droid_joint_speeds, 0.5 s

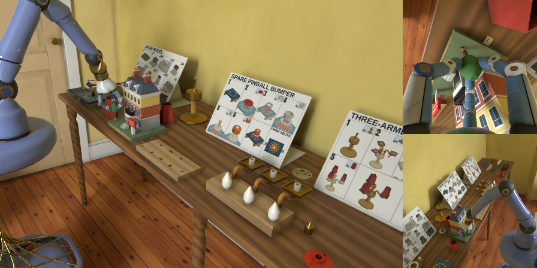R joints -13 24 2 119 -15 19 26, 546 98 97, 29 1 -96, 96 3 29, 32, tips 0 -23 146, 21 13 146, -21 12 146. Torso joints 534. Base. Camera -68 -1307 701, 57 69 -44, 79 -62 4

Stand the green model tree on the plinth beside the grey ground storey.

[-0.01, 0.04, -0.02, 0.01, -0.01, -0.05, 0.01, 0.88, 0.000, 0.000, 0.000, 0.000, 0.000, 0.000, 0.000, 0.000, 0.000, 0.000, 0.000, 0.000, 0.000]
